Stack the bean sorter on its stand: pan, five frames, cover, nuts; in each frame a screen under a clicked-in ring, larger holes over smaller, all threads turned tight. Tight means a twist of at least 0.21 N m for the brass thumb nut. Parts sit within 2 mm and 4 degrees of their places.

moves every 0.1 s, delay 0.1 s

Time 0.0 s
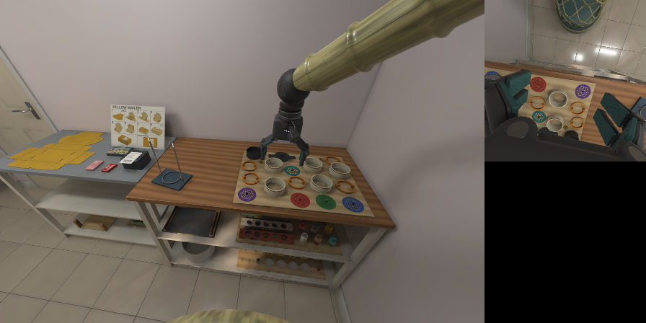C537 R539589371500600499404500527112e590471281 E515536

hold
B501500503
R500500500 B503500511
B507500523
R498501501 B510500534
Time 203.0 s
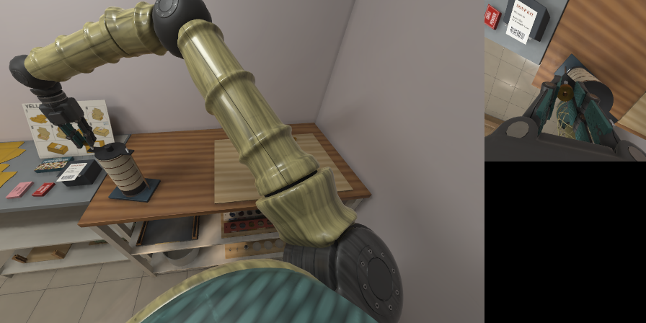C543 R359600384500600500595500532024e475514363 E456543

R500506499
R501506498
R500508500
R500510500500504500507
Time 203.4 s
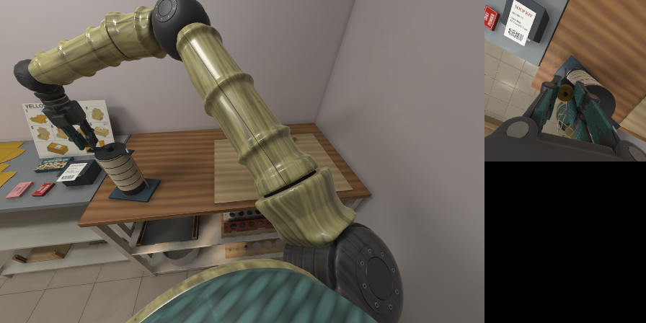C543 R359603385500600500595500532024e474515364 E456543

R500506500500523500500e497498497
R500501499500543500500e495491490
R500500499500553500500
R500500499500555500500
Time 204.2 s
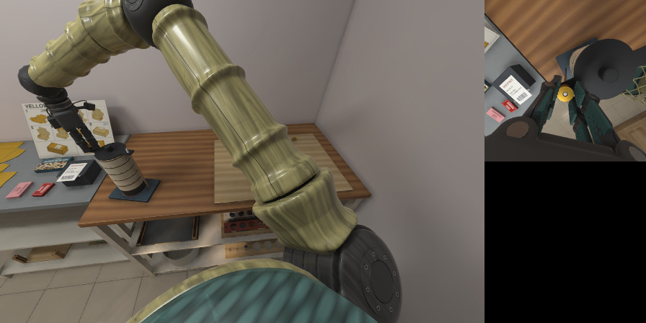C543 R359605385499600500549500413025e468506352 E456543

R501500498499555500500
R501500498499551499500
R501500498500532499500
R501500498500511499500
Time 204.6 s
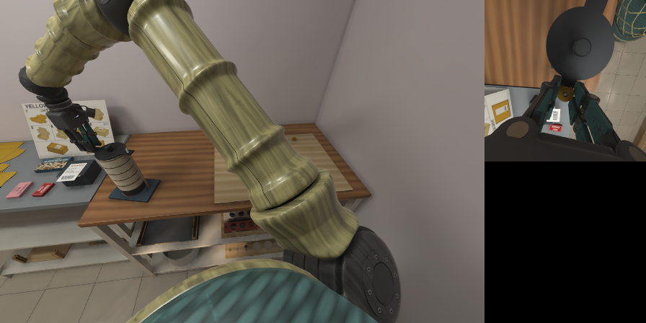C543 R359605385500600500482500402025e464502343 E456543

hold
hold
R500500499500520500500
R499500499500542500500
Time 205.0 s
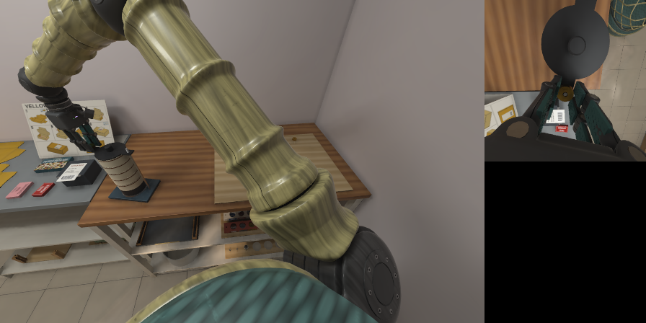C543 R359605385499600500468500405025e462501341 E456543

R499500499500549499500
R499501499500549500500
R499501499500550500500e487497479
R499501499500550500500
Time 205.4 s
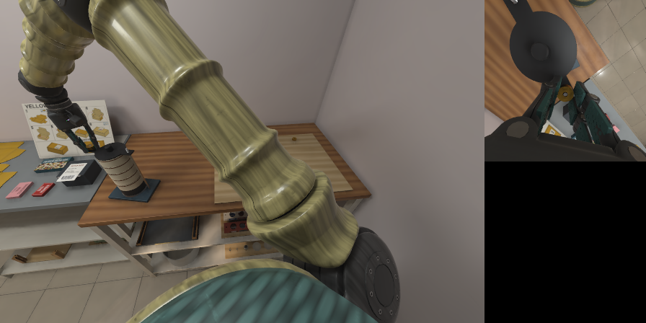C543 R359605385500600500411500454025e456499331 E456543

R499501499500549500500
R499501499500550500500
R499501499500550500500
R498501499500549500500
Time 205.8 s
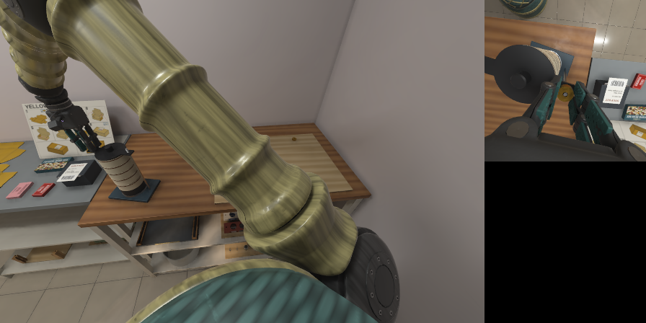C543 R359605385500600500404500527025e450500321 E456543

R498501499500548500500
R498501499500545500500e494503491
R498501499500543500500e500501500
R498501500500543501500e499501500
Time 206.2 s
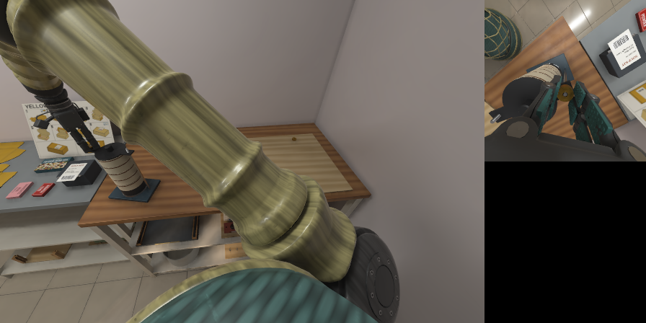C543 R359605385500600500444500583025e446501316 E456543

R498502500500543501500e500500501
R497502499500543500500e500501502
R497502500500539500500e500501501
R498502500500523501500
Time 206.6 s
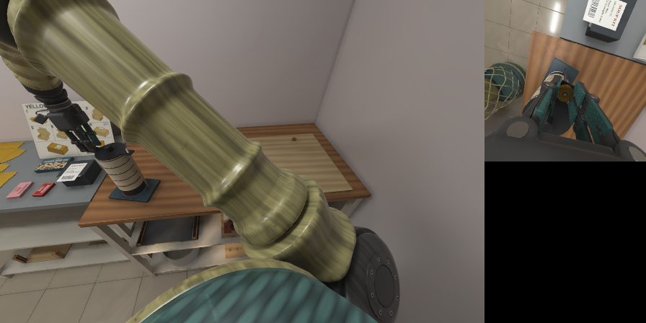C543 R359605385501600500504500600025e446501316 E456543

hold
hold
R498501500500499500512
hold
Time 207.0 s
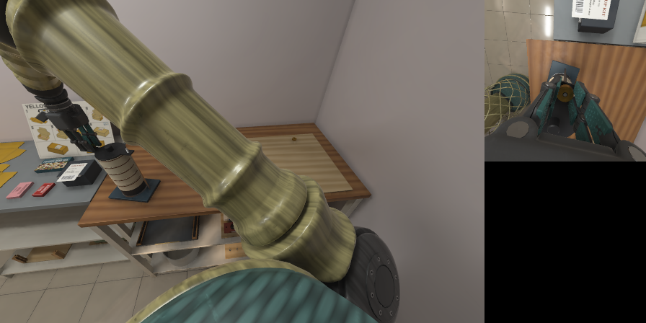C543 R359605385501600500511500599027e446501316 E456543

hold
R500500499500500501500
hold
R501499500500486500500
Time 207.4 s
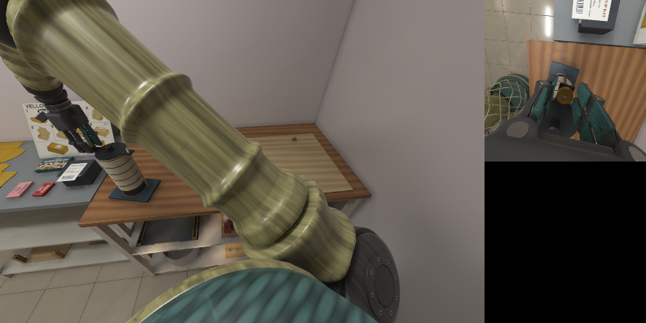C543 R359605385500600500511500599037e446501316 E456543

R501499500500463500500
R501499500500449500500
R502498500500446500500e518496527
R501499500500446500500
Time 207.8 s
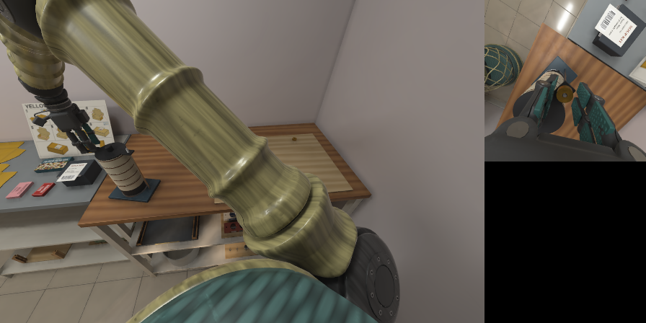C543 R359605385500600500447500585037e452499325 E456543

R500499500500445500500
R500500500500446500500
R500500499500447500500e516504526
R500500499500446500500
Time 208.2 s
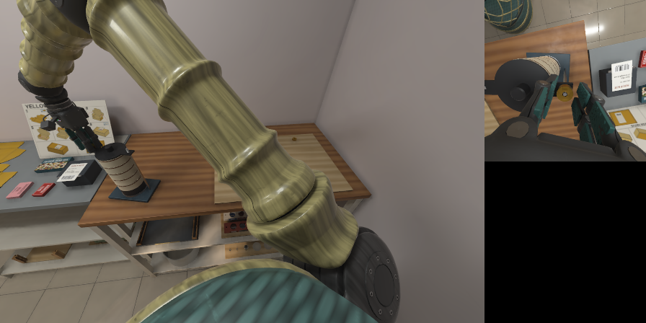C543 R359605385500600500402500517037e459500336 E456543

R500500501500446500500
R499500500500446500500
R500500499500446500500e514510525
R500500499500446500500
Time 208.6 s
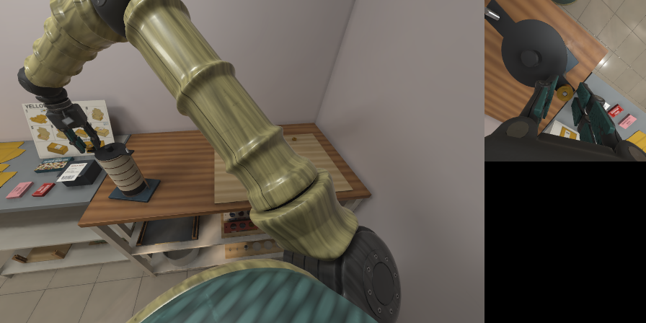C543 R359605385500600500421500439037e465504347 E456543

R500500501500447500500
R500500500500446500500e511513522
R500500499500446500500
R500500500500446500500
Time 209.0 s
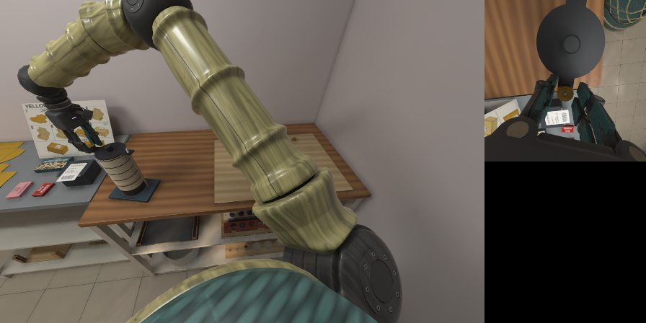C543 R359605385500600500491500400037e470509356 E456543

R500500499500446500500e509515520
R500500499500447500500
R501500500500446500500
R500499500500446500500e508515516
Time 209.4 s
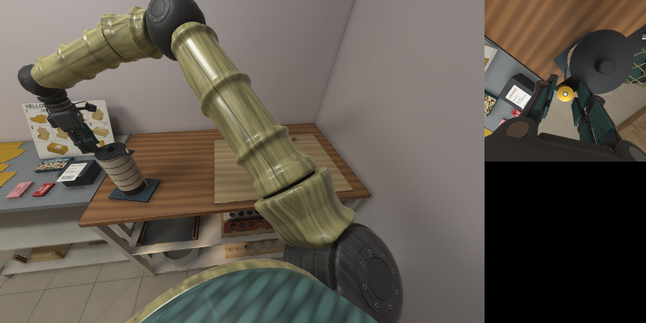C543 R359605385500600500567500426037e474515363 E456543

R500500499501446500500
R500500500501446500500
R501500499500446500500e506515513
R500499499500446500500
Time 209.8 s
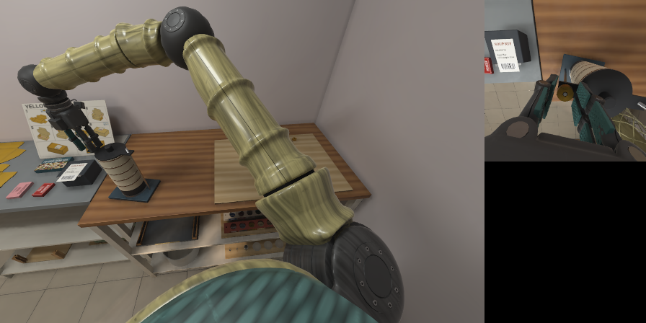C543 R359605384500600500600500499037e476521369 E456543

R501500500500446500500e504516512
R500500500500447500500
R500500500500448500500
R500500500501459500500e502511507
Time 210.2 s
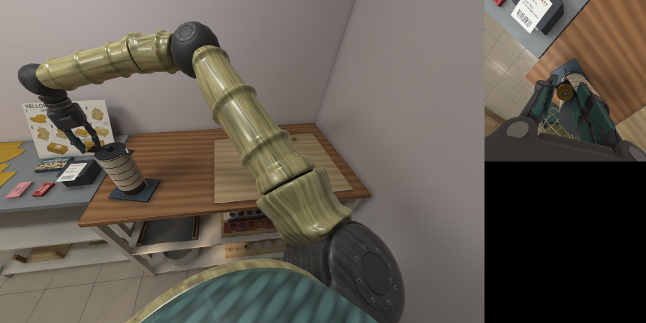C543 R359605384500600500570500572037e478527374 E456543

R500500499501481500500
hold
hold
R500500500500500500485
hold
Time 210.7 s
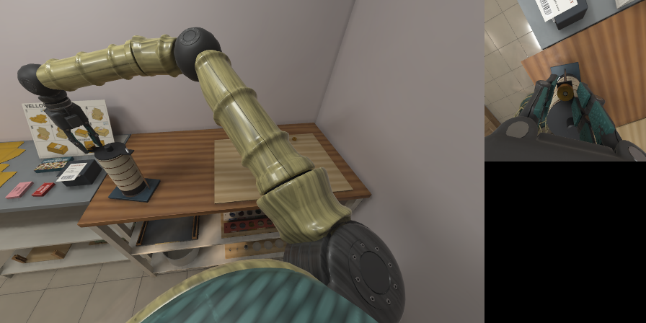C543 R359605384500600500556500583037e478528375 E456543

hold
hold
R500499499500504500500
R500499499499522500496
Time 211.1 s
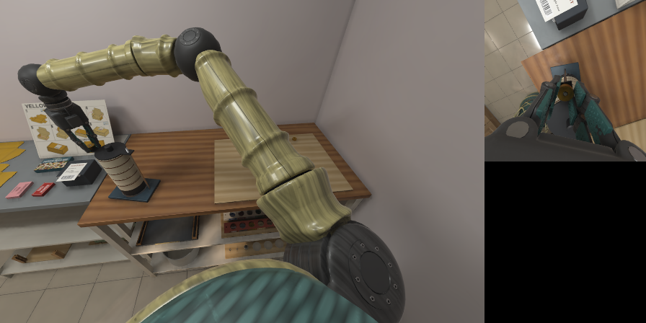C543 R359605384500600500557500582025e478528374 E456543

R500499499499541500500
R500500499500551500500e496488492
R500500499500553500500
R500500500500554500500
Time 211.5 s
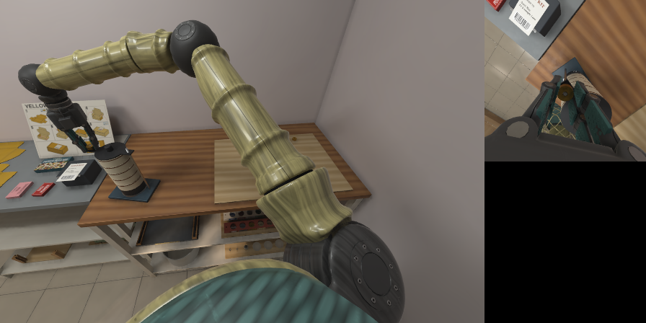C543 R359605384500600500594500534025e477523371 E456543

R500500500500555500500e495487489
R500500500500554500500
R500500500500554500500
R500500500500554500500e493486486
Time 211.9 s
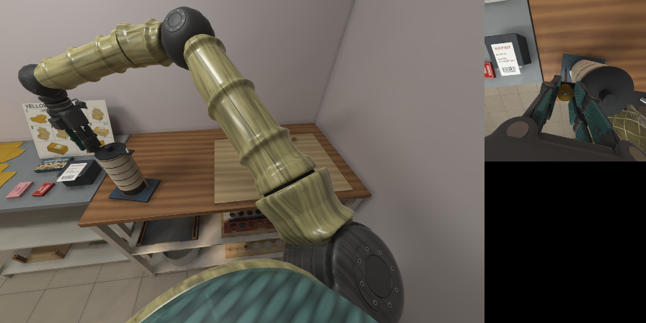C543 R359605385499600500589500454025e475517365 E456543

R500500500500554500500
R500500500499554500500
R500500500500555499500
R500500500500555499500e490487482
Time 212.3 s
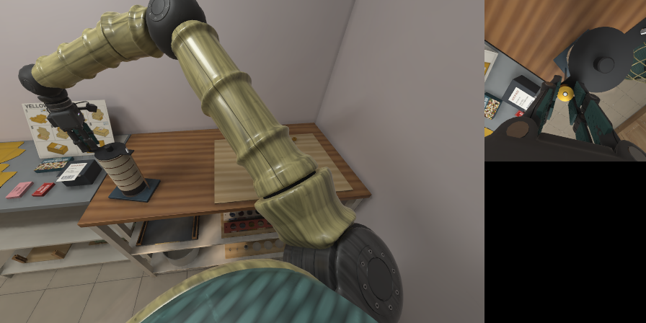C543 R359605385499600499526500403025e471510358 E456543

R499500499500554500500
R500500500500554500500
R500500500500554500500e489488479
R500500499500554500500
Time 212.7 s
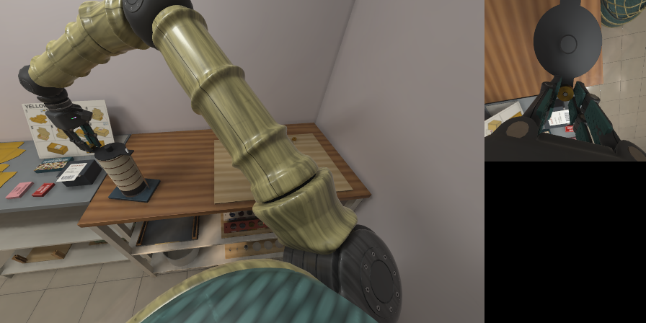C543 R359605385500600500446499416025e467505350 E456543

R500500499500554499500
R500500499500554499500e486492477
R500500499500554500500
R500500499500554500500
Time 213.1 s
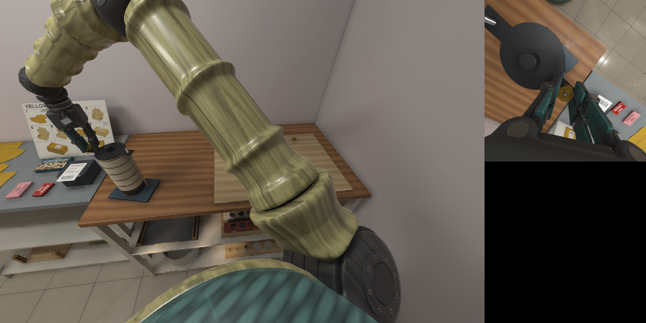C543 R359605385500600500401500483025e462501340 E456543

R500500499500554500500
R500500499500554499500e485496475
R500500499500554499500
R500500499500554499500
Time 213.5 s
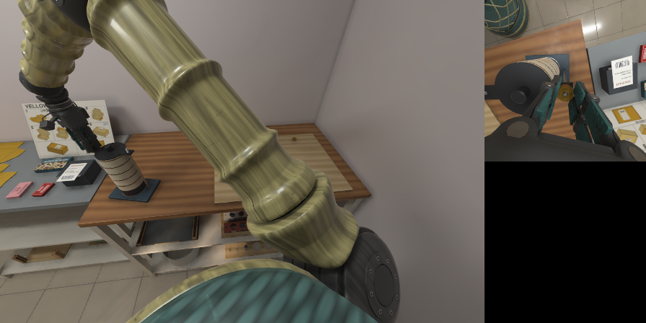C543 R359605385500600500421500561025e455499329 E456543

R500500499500554500500
R500499499500554500500e485501475
R501499499500551499500
R501499500500533499500
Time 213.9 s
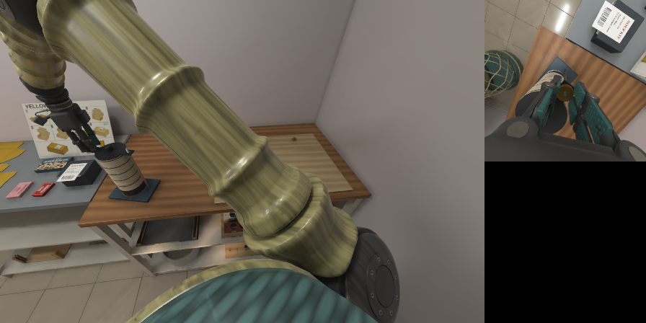C543 R359605385499600499491500600025e448500318 E456543

R500499499501512499500
R501499500501502500500
hold
hold
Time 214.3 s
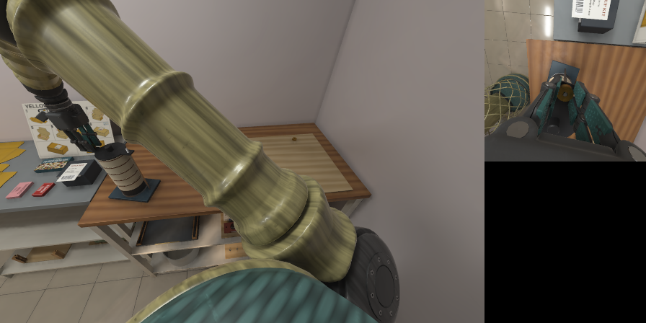C543 R359605385500600500511500599025e447500316 E456543

R500499499500500500512
hold
hold
R500500500
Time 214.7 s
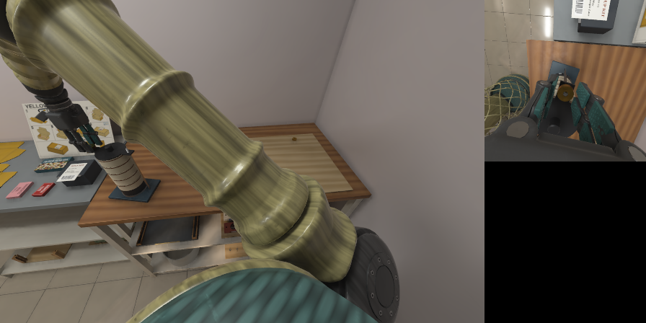C543 R359605385500600500511500599037e447500316 E456543

R500501500500497500500
R501501500500479500500
R501500500500458500500
R500500500500448500500e516498527
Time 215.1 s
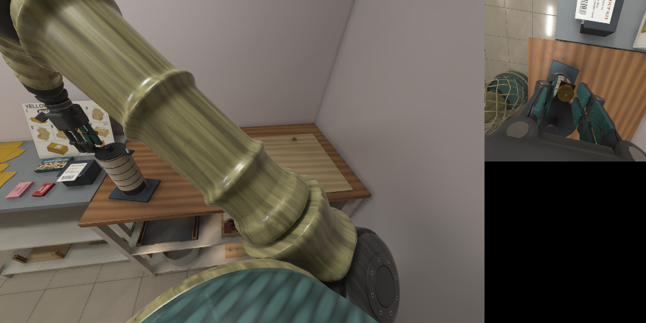C543 R360605385500600500488500599037e450499320 E456543

R500500501500446500500
R499500501500446500500
R499499500500446500500
R500500499500446500500e516504527
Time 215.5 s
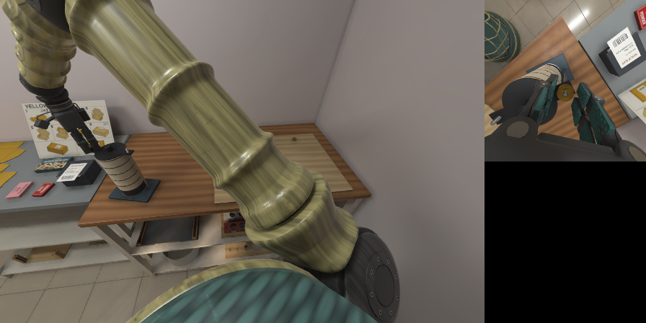C543 R359605385500600500420500559037e456500332 E456543

R500500499500445500500
R500500500500446500500
R499500500500447500500e514508525
R499500499501446500500
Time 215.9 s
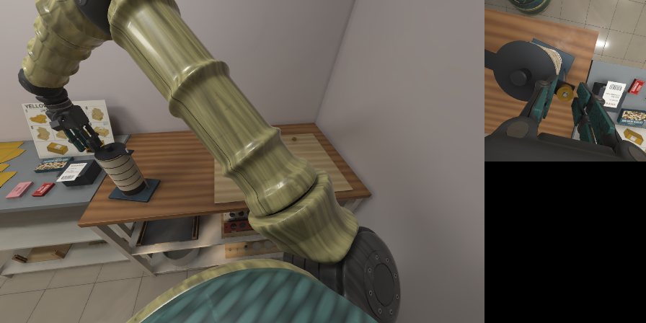C543 R359605385500600500402500480037e463502343 E456543

R500500500500446500500
R501500500500446500500e513511524
R500500500500446500500
R500500499500446500500
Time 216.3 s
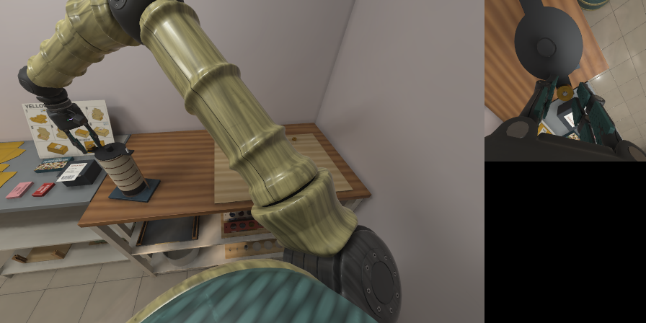C543 R359605385500600500448500415037e468507353 E456543

R500499499500446500500e510514521
R500500499500446500500
R500500500500446500500
R500500500501446500500
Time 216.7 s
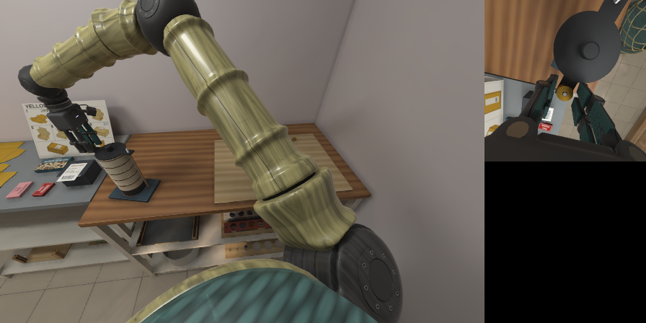C543 R359605385500600500528500404037e472513361 E456543

R500500499501446500500e508515517
R501500499500446500500
R501501500500446500500
R500500501500446500500e505516513
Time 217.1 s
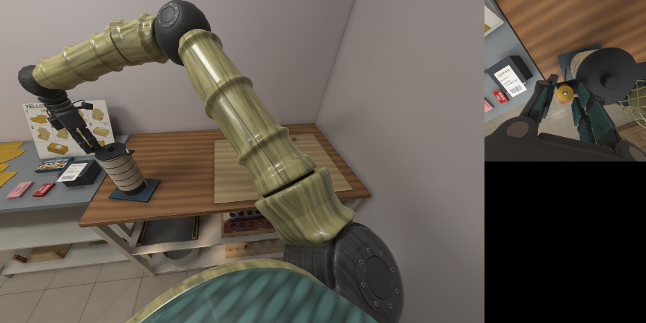C543 R359605385500600500589500455037e475519367 E456543

R500499499500446499500
R500499499500446500500
R500500499500446500500e504515511
R500500499501447500500
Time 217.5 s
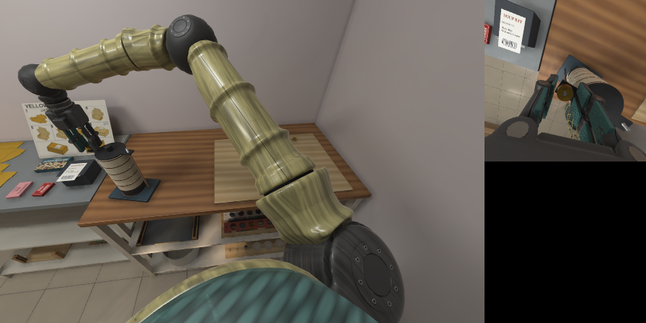C543 R359605384500600500594500535037e477525372 E456543

R500501500501449500500e503514510
R500500499500466500500
hold
R500500500500498500500
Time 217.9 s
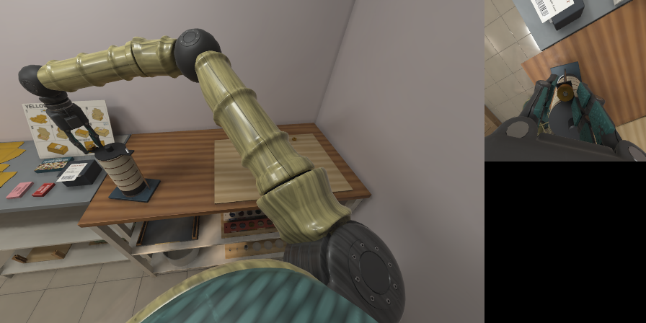C543 R359606384500600500557500582037e478529375 E456543

hold
R500499500500500500485
hold
hold
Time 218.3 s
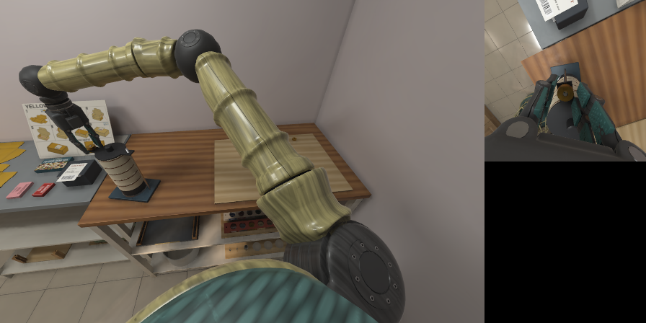C543 R359606384500600500556500583025e478529375 E456543

hold
R500500500500502500500
R500500500500518500496
R500500500500538500500
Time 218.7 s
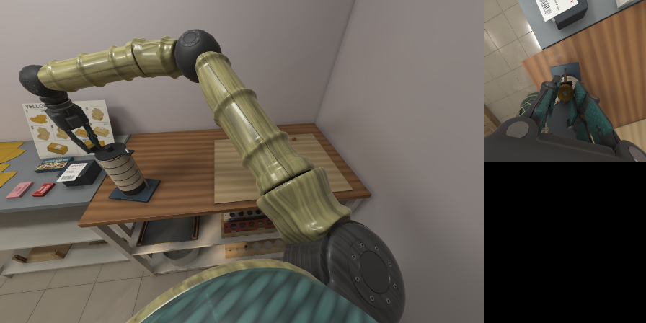C543 R359606384500600500560500580025e478528374 E456543

R500500500500550500500e497489492
R500500500500554500500
R500500500500554500500
R500500500500554500500e495486489
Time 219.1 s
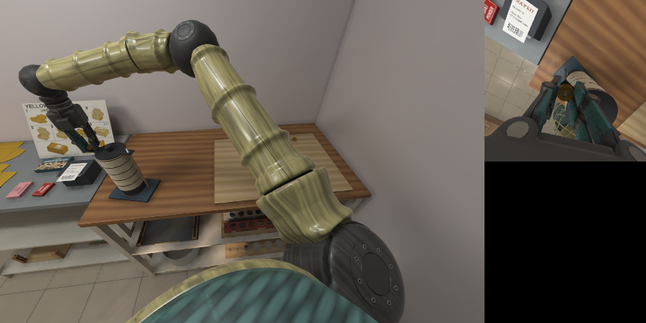C543 R359605384500600500598500518025e476522370 E456543

R500500500500555500500
R500500500500555500500
R500500500500554500500e494486487
R500500500500554500500
